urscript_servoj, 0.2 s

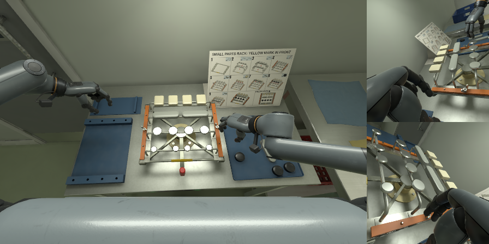R joints 23 84 -71 130 21 -25 42, 409 -193 151, 1 0 -100, 73 69 0, 53, tips 16 11 124, 27 81 125, 6 82 125, -13 40 67. L joints 17 85 -32 104 123 -48 -45, 493 322 231, -12 -23 -97, -64 76 -11, 24, tips 17 -18 124, 26 -74 125, 6 -44 75, -13 -40 66. Torso joints 870. Base. Head 0 60. Camera 116 0 754, 50 0 -87, 0 -100 0
servoj([0.3998, 1.4708, -1.2465, 2.2713, 0.3624, -0.4374, 0.7390]) # right
rq_move(113) # right
set_thumb([0.016, 0.011, 0.124]) # right
set_index([0.027, 0.081, 0.125]) # right
set_middle([0.006, 0.082, 0.125]) # right
set_ring([-0.013, 0.040, 0.067]) # right
servoj([0.3026, 1.4801, -0.5654, 1.8103, 2.1508, -0.8376, -0.7847]) # left
rq_move(191) # left
set_thumb([0.017, -0.018, 0.124]) # left
set_index([0.026, -0.074, 0.125]) # left
set_middle([0.006, -0.044, 0.075]) # left
set_ring([-0.013, -0.040, 0.066]) # left
set_torso([0.870])
set_base([0.000, 0.000, 0.0000])
set_head([-0.0017, 1.0458])

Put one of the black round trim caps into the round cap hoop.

servoj([0.4404, 1.4951, -1.4075, 2.1464, 0.4493, -0.2031, 0.4885]) # right
set_thumb([0.017, 0.011, 0.124]) # right
set_middle([0.006, 0.081, 0.124]) # right
servoj([0.3038, 1.4806, -0.5665, 1.8121, 2.1484, -0.8365, -0.7817]) # left
set_ring([-0.013, -0.041, 0.066]) # left
set_base([0.000, 0.000, 0.0001])
set_head([-0.0006, 1.0457])
